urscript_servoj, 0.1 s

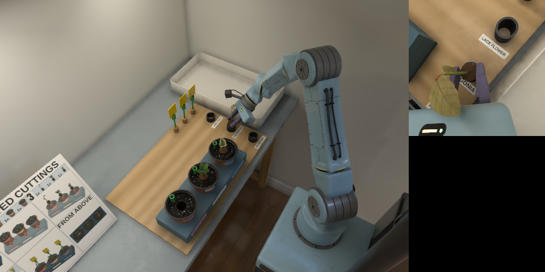R joints 42 33 7 113 44 55 33, 520 -184 857, 45 51 -73, 75 -66 1, 28. Torso joints 413. Base. Camera 114 556 1797, 37 -50 -78, -83 -55 -4
servoj([0.7401, 0.5803, 0.1233, 1.9672, 0.7638, 0.9659, 0.5844])
rq_move(154)
set_torso([0.413])
set_base([0.000, 0.000, 0.0000])

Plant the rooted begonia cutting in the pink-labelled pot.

servoj([0.7390, 0.5804, 0.1222, 1.9627, 0.7599, 0.9692, 0.5883])
rq_move(172)
